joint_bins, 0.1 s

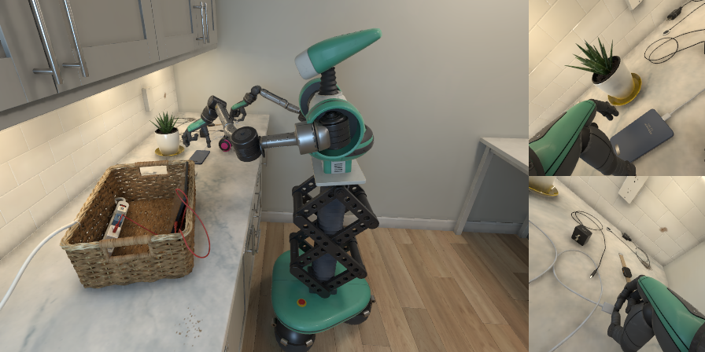R joints 5 58 26 93 61 -72 -7, 479 -557 954, 6 -1 -100, 99 -8 6, 0, tips 18 35 106, 19 54 108, 7 44 66, -10 42 59, -21 41 53. L joints 82 2 -71 72 38 -85 59, 590 -101 988, 1 1 -100, -100 7 -1, 86, tips 15 3 124, 24 -97 125, 6 -97 125, -10 -40 66, -21 -40 59. Torso joints 259. Base. Camera 211 1142 1494, 5 -88 -47, -100 -6 1

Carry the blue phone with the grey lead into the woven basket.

128 128 128 128 128 128 128 0 128 128 128 128 128 128 128 129 128 128 128 128 128 128 128 128 128 128 128 128 128 128 228 128 128 128 128 128 128 128 128 128 128 128 128 128 128 128 128 128 128 128
